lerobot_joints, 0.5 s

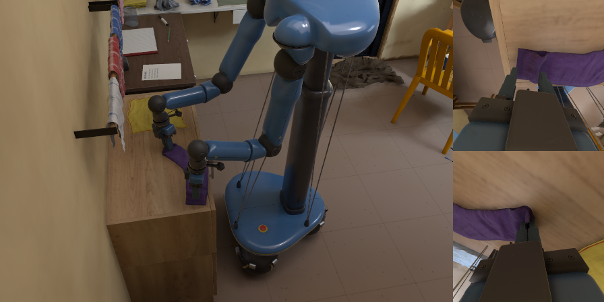R joints -23 25 75 10 -103 -17, 519 13 819, -11 14 -98, 66 -73 -18, 6. L joints 16 2 113 1 -112 -28, 432 312 853, 6 -1 -100, -22 -98 -1, 45. Torso joints 671. Base. Camera 518 1367 2124, -13 -70 -71, -98 18 1
{"right_j1.pos": -23.1, "right_j2.pos": 24.8, "right_j3.pos": 75.1, "right_j4.pos": 10.0, "right_j5.pos": -102.7, "right_j6.pos": -17.0, "right_grip.pos": 7, "left_j1.pos": 16.1, "left_j2.pos": 2.1, "left_j3.pos": 113.3, "left_j4.pos": 1.4, "left_j5.pos": -112.3, "left_j6.pos": -28.2, "left_grip.pos": 48, "t1.pos": 670.5, "forward.pos": 0.0, "left.pos": 0.0, "turn_left.pos": 0.0}

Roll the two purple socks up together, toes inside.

{"right_j1.pos": -31.0, "right_j2.pos": 22.7, "right_j3.pos": 83.7, "right_j4.pos": -4.0, "right_j5.pos": -105.8, "right_j6.pos": -12.2, "right_grip.pos": 8, "left_j1.pos": 16.1, "left_j2.pos": 2.1, "left_j3.pos": 113.3, "left_j4.pos": 1.4, "left_j5.pos": -112.3, "left_j6.pos": -28.2, "left_grip.pos": 48, "t1.pos": 670.6, "forward.pos": 0.1, "left.pos": -0.1, "turn_left.pos": 0.0}
